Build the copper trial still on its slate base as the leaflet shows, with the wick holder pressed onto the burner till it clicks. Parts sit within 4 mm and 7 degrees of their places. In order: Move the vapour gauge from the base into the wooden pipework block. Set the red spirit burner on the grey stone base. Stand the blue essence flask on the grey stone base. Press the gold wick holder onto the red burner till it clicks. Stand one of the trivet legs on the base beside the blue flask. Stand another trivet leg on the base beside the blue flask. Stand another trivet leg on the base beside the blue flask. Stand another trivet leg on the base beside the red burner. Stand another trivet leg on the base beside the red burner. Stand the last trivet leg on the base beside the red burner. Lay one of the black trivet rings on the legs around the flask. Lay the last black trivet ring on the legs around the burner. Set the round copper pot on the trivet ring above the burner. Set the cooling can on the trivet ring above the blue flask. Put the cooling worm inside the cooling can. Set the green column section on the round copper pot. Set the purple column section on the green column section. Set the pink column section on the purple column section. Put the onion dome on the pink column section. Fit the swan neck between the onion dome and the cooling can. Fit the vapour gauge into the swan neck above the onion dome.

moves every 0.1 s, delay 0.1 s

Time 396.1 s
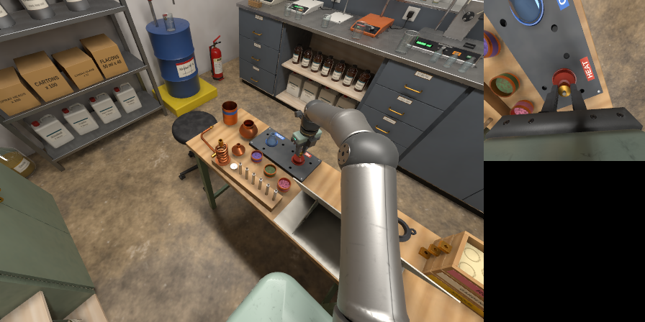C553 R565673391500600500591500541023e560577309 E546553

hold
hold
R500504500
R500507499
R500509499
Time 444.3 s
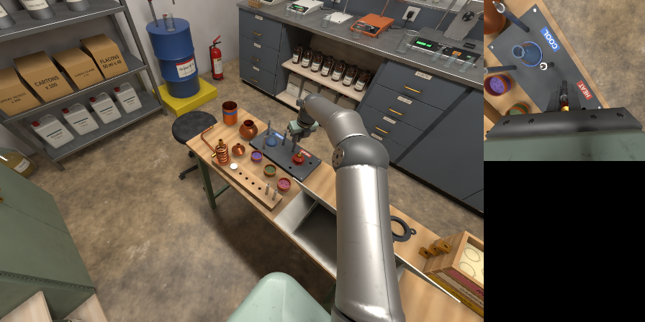C553 R561669406496599516597500525011e559582311 E546553

R500505500
R500506500
R500506500
R500505500
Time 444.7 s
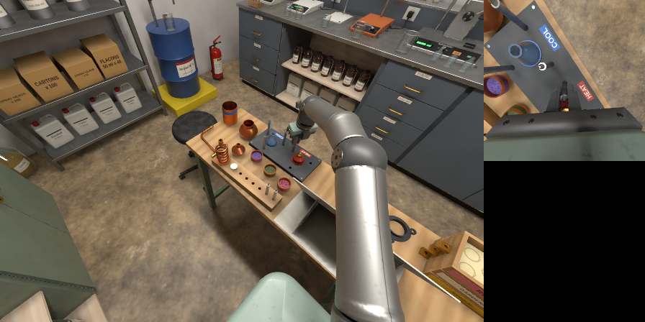C553 R561672406496599516597500525011e559583311 E546553

R500505500
R500504500
R500502500
hold
hold
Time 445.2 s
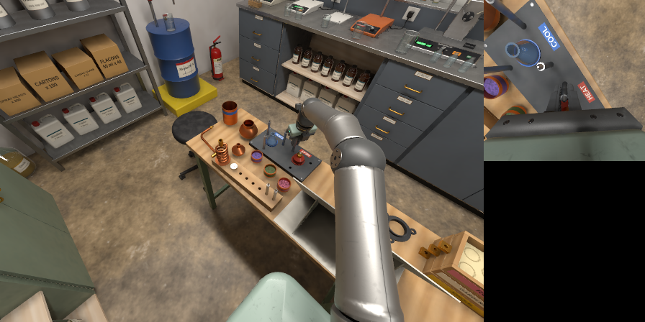C553 R561674406496599516597500525011e559584312 E546553

R500502500500500500510
hold
hold
hold
hold
